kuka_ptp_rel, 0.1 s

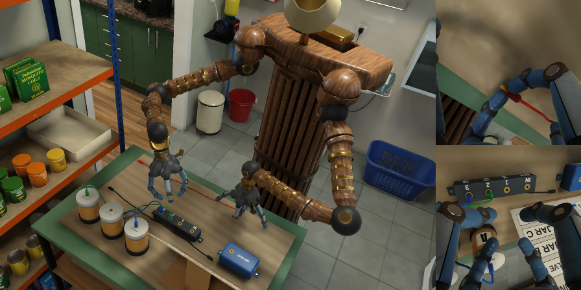R joints 39 67 -79 103 78 -86 3, 686 -49 215, 3 35 -94, 55 78 31, 56, tips 0 -38 179, 37 0 179, 0 38 179, -38 0 178. L joints 53 67 -118 134 54 -88 -78, 404 128 39, 0 0 -100, 97 24 0, 8, tips 0 13 162, 125 0 172, 0 -14 161, -130 0 169. Torso joints 440. Base. Camera 1339 731 1364, -58 -50 -65, -71 69 11

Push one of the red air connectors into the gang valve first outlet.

R: PTP_REL {A1 2.14, A2 -1.86, A3 0.86, A4 2.32, A5 1.34, A6 0.94, A7 0.29}
R: GRIP(56.4)
L: PTP_REL {A1 2.13, A2 0.46, A3 2.01, A4 1.06, A5 1.86, A6 1.22, A7 -2.49}
L: GRIP(0.0)
L: SET_ring({ring_x 2.7, ring_y 0.0, ring_z 1.6})
